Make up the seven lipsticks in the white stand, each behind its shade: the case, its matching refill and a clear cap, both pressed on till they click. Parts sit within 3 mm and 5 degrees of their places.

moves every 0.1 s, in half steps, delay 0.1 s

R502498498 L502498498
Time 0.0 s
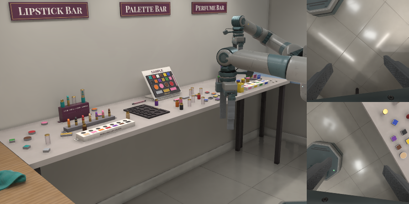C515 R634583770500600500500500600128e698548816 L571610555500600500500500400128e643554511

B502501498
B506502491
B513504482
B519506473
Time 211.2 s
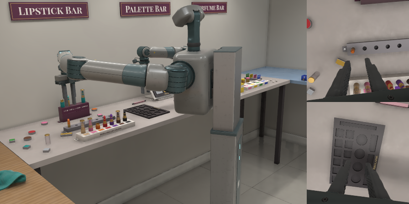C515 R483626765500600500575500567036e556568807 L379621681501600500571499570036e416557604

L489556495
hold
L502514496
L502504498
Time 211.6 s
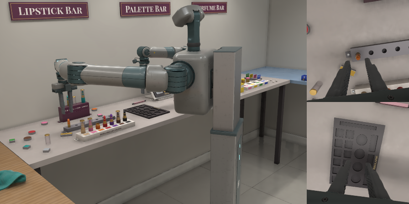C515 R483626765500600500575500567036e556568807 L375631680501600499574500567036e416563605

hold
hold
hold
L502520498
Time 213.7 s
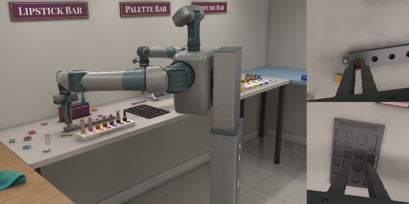C515 R483626765500600500575500567036e556568807 L375647680500600499574500567013e416571605

L509412495
L521394490e501438488
L551396482
L580412471
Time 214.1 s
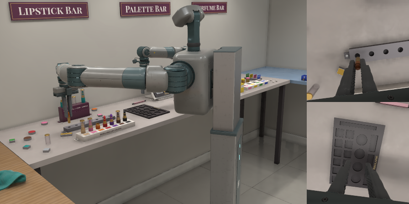C515 R483626765500600500575500567036e556568807 L377634680500600500574500567013e416565604

L605440460
L620462456
L627482453
L630492453
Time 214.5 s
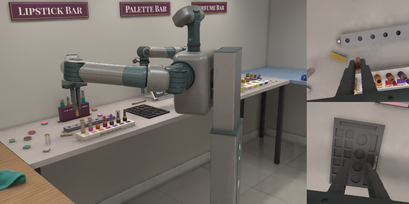C515 R483626765500600500575500567036e556568807 L393625674499600500574501567013e416557594

L626500455
L618504458
L597508465
L574512473
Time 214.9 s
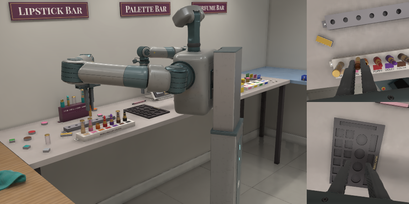C515 R483626765500600500575500567036e556568807 L412625668499600500574501567013e416556584

L546510483
hold
hold
hold
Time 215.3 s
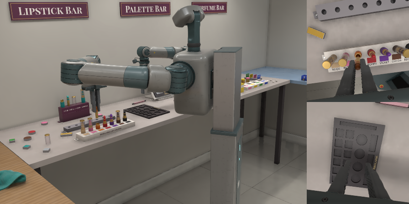C515 R483626765500600500575500567036e556569807 L419626666500600500574500567013e416557581

L502498496
hold
L502502496
L500516498e499502506
L500532498500500502500e497514506
L500540498e497518506
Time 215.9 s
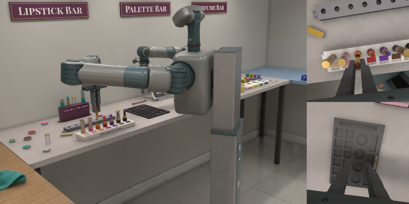C515 R483626765500600500575500567036e556568807 L419627666500600499574500567013e416557581

L500540498
L502538498500500500500
L502536498
L502538498
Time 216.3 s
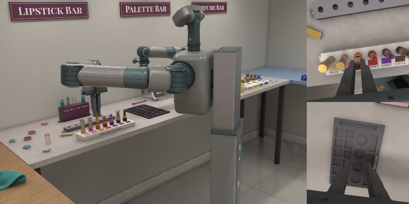C515 R483626765500600500575500567036e556568807 L419633666500600499574501567013e416560581

L502542498
L500540498
L500532498
hold
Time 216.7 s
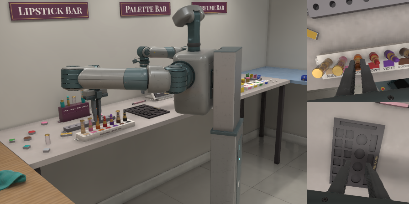C515 R483626765500600500575500567036e556568807 L419640666500600499574501567013e415563582

hold
hold
hold
hold
L500500496500500500510
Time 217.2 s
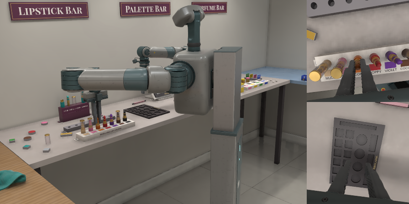C515 R483626765500600500575500567036e556568807 L419642666500600499574501567013e415565582

L500496496500500500506
L500482496
L502468498
L502470498
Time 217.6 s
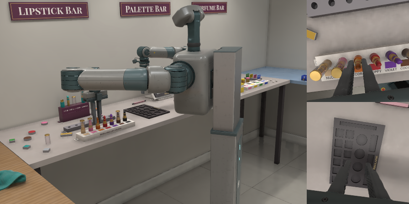C515 R483626765500600500575500567036e556568807 L419641666500600499574501567019e415565582

hold
hold
hold
hold
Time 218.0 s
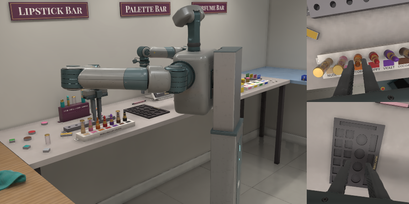C515 R483626765500600500575500567036e556568807 L419638666500600499574501567019e415563582

hold
hold
L500498498500500500493
hold
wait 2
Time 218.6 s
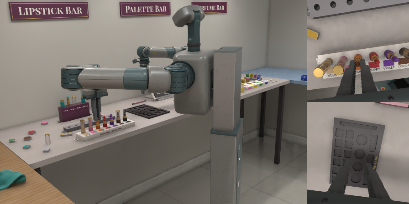C515 R483626765500600500575500567036e556568807 L419638666500600499574501567012e415563582

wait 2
L502504498
L502512498
L502520496
L502526496
L502530496
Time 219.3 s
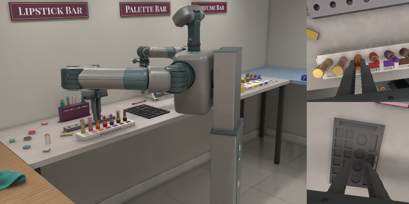C515 R483626765500600500575500567036e556568807 L419639666500600499574501567012e415563582

hold
L500522496
L500510496
L500502496
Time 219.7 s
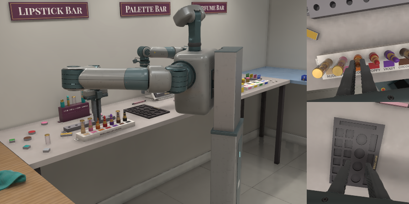C515 R483626765500600500575500567036e556568807 L419639666499600499574501567012e415564582

hold
hold
L502502496
hold
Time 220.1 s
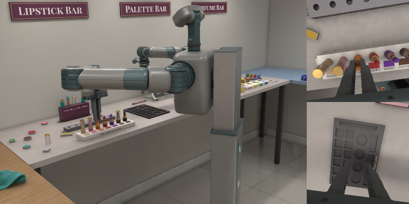C515 R483626765500600500575500567036e556568807 L419639666500600499574501567012e415563582

hold
L502502496500500500524
hold
hold
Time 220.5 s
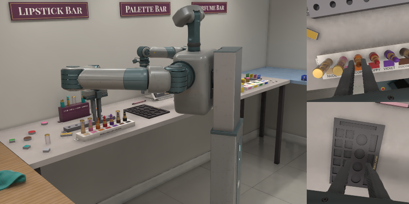C515 R483626765500600500575500567036e556568807 L419639666500600499574501567033e415563582

hold
L500494498
L500472498
L500442498
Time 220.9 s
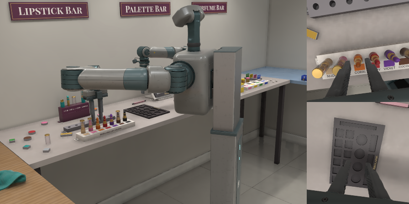C515 R483626765500600500575500567036e556568807 L419639666500600499574501567036e415564582

L497408496e506444499
L487384490
L463384475
L436396460
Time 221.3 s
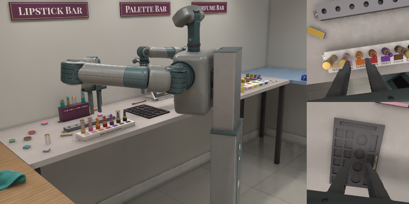C515 R483626765500600500575500567036e556569807 L418625665500600499574501567036e416557581

L410426443
L391452433
L380474427502500500500
L378488427
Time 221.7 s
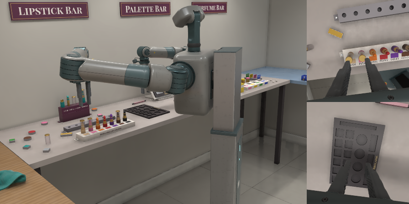C515 R483626765500600500575500567036e556569807 L404614657500600499574501567036e418551575

L376494425
L376498425
L376504425
L378516427
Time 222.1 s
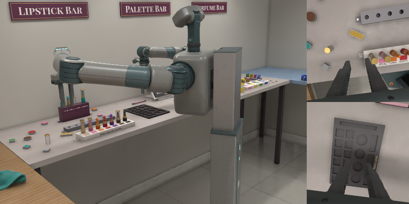C515 R483626765500600500575500567036e556569807 L384613645501600500574500567036e419553568

L386540430e496522502
L397564437
L419586452
L444600465
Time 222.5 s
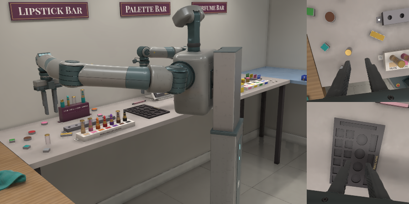C515 R483626765500600500575500567036e556568807 L366619635501600500574499567036e418556567

L468594480500500502500
L485578488
L495548493
hold
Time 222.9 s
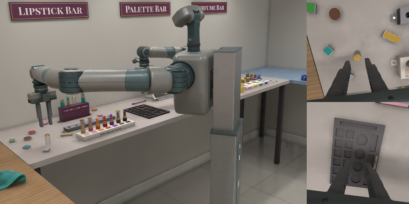C515 R483626765500600500575500567036e556568807 L361633631501600500574500567036e417563568

hold
hold
hold
hold
hold
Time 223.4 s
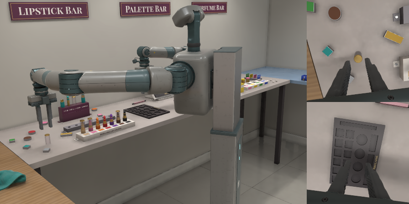C515 R483626765500600500575500567036e556568807 L360635631500600500574500567036e417565567

hold
L504498500
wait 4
L502518498
L500540498
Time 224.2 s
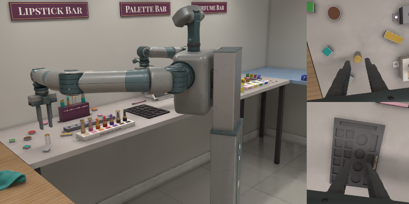C515 R483626765500600500575500567036e556568807 L361635632500600500574500567036e417565567

L500562498
L500570500
L502562498
L502548498
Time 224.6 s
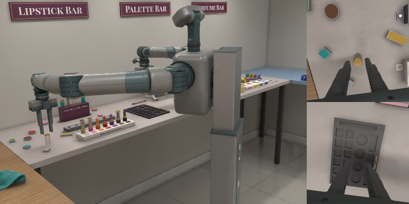C515 R483626765500600500575500567036e556568807 L361643632500600500574500567036e417569568

L502526498
hold
hold
hold
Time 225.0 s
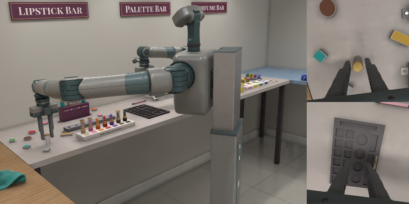C515 R483626765500600500575500567036e556568807 L361650631500600500574500567036e417572568

hold
L502500498500500500464
hold
hold
hold
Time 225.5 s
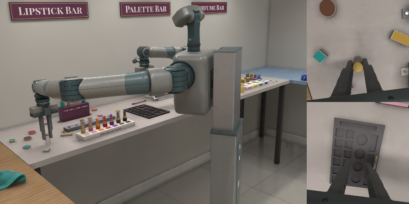C515 R483626765500600500575500567036e556568807 L361650632500600500574500567023e417572568

L502484498
L502460498
L502426502502500502500
L505396507
L514378516504500502500
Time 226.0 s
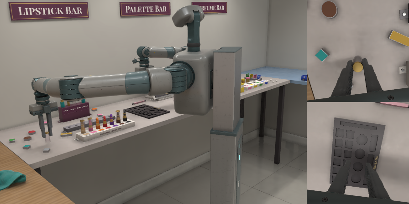C515 R483626765500600500575500567036e556568807 L360645632500600500574500567023e417570568

L527372529504500502500e503438504
L543382545504500502500e503438512
L561400562504500502500
L580426574504500502500
